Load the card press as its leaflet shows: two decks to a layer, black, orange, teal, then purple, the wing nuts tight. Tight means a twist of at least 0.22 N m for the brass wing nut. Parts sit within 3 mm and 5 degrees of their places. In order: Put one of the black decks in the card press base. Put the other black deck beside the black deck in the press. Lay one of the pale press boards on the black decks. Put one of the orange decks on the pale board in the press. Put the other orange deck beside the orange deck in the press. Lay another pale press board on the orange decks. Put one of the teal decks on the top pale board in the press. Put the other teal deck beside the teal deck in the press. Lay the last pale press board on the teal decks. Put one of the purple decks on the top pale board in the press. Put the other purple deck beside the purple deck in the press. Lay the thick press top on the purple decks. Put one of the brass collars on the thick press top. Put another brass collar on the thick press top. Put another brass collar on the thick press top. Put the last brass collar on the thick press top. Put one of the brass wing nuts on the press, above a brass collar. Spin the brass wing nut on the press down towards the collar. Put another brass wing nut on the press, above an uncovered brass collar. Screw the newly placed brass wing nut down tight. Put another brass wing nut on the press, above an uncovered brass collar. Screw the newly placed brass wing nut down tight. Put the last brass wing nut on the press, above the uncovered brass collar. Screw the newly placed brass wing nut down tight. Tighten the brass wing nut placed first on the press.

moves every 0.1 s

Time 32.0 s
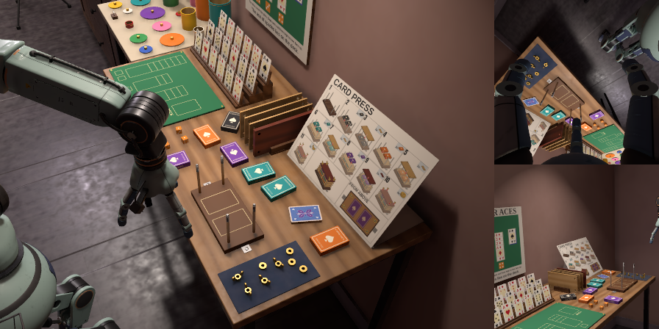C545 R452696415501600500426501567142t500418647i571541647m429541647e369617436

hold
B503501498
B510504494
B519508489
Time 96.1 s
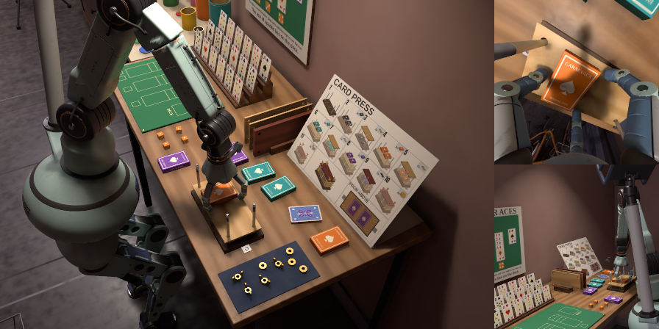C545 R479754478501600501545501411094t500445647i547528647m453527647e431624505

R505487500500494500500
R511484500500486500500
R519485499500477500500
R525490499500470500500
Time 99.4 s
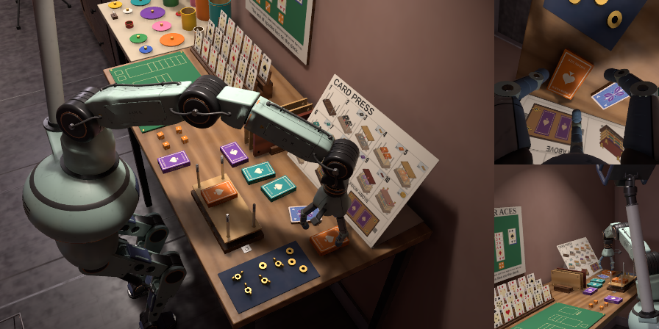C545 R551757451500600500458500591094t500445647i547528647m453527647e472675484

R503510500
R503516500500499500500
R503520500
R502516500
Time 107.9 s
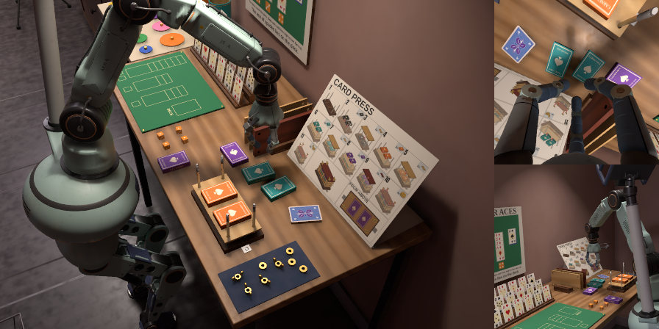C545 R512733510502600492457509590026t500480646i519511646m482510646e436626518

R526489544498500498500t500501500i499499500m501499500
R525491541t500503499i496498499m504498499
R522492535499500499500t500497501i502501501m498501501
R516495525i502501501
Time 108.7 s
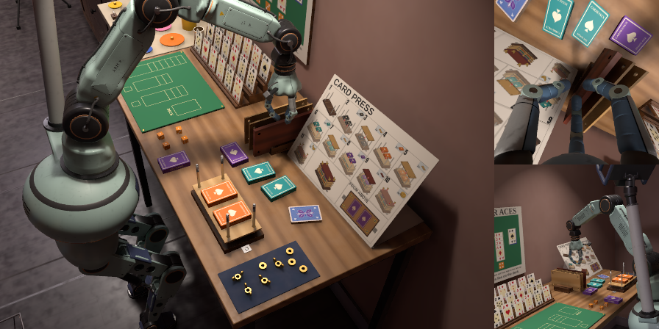C545 R526728532505599489457512589023t500480646i517510646m483510646e443633525

hold
hold
hold
R500501499
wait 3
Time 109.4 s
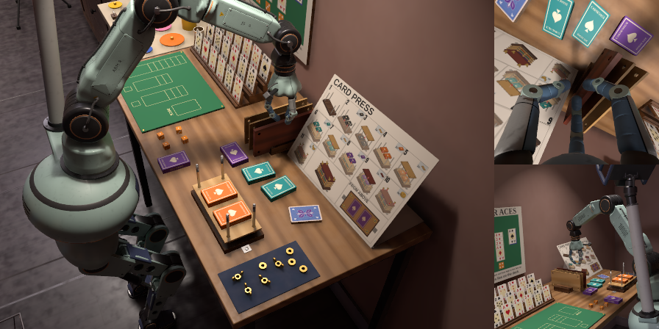C545 R526728532505599489457512589024t500480646i517510646m483510647e443633525

B495501500
B484507500
B471513500
B461518500
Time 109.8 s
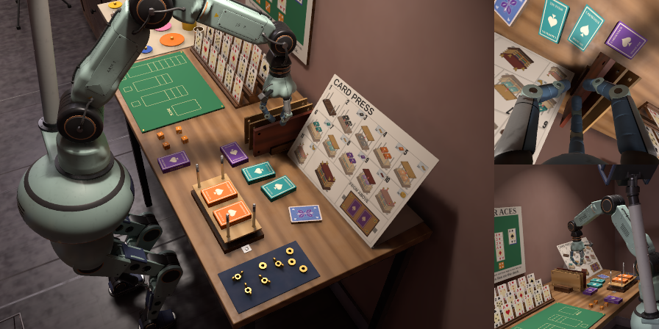C545 R519729531504599489457512589024t500480646i517510646m483510647e437633525

B460518500
B469514500
B484507500
hold
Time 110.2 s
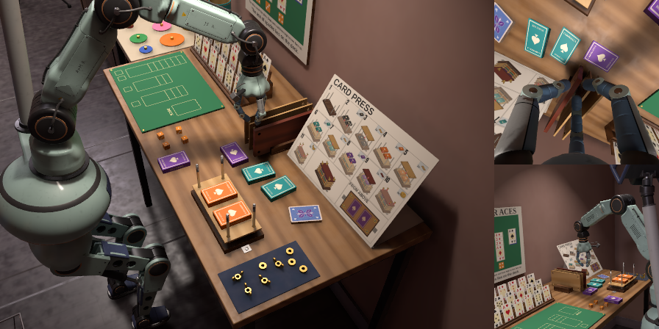C545 R503727531505599489457512589024t500480646i517510646m483510647e422632524

hold
hold
hold
R499499500
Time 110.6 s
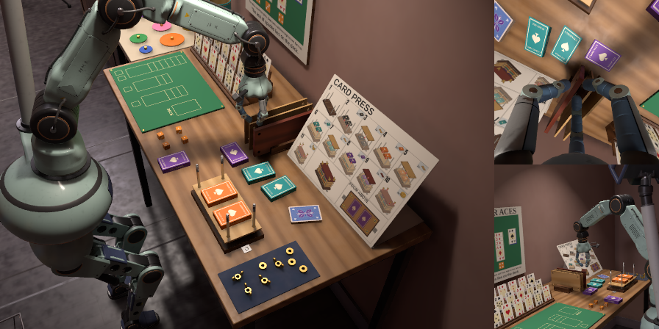C545 R504728531505599489457512589024t500480646i517510646m483510647e422633524

hold
hold
hold
R503500506
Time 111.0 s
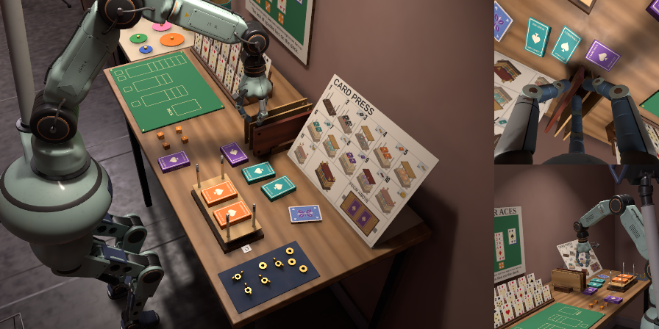C545 R504728531505599489457512589024t500480646i517510646m483510647e422633524

R508501514
R515502524
R520503532
R522505537500500499500
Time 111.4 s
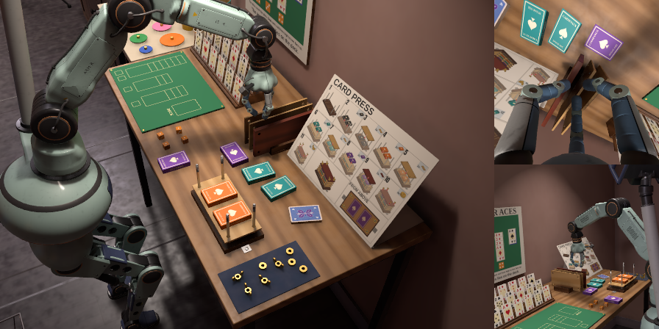C545 R510729540504599489457512589024t500480646i517510646m483510647e428638528

R522505539
R521505537
R520506533
R514508523
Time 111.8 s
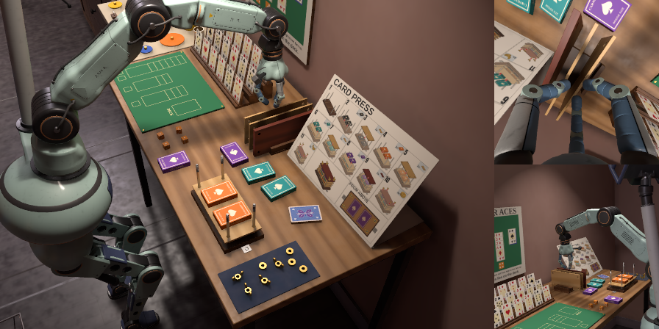C545 R519731556505599488457512589024t500480646i517510646m483510647e436649536

R507508512
R502504504
hold
R500500500
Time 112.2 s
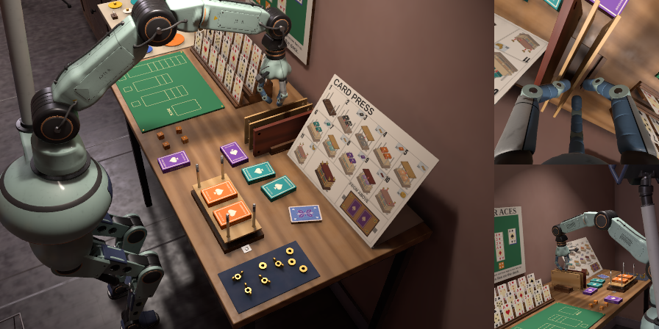C545 R521733560505599489457512589024t500480646i517510646m483510647e438652538

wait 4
R501500500
hold
hold
hold
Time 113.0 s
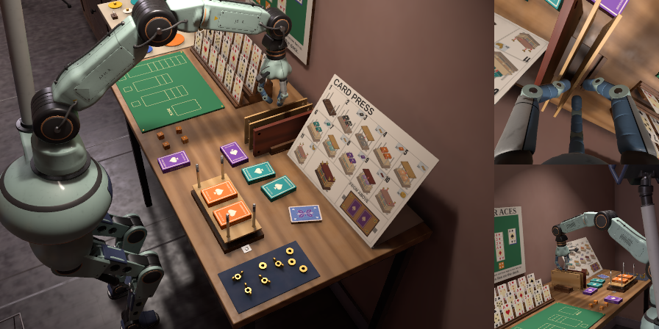C545 R521733560505599489457512589024t500480646i517510646m483510647e438652538

R500503501
R500507501
R500513501
R501517501
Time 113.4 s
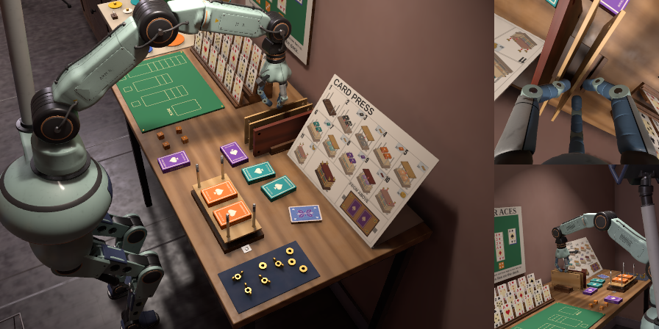C545 R521737560505599489457512589024t500480646i517510646m483510647e439653538

R501518501
R500516501
R500512500
R500508500
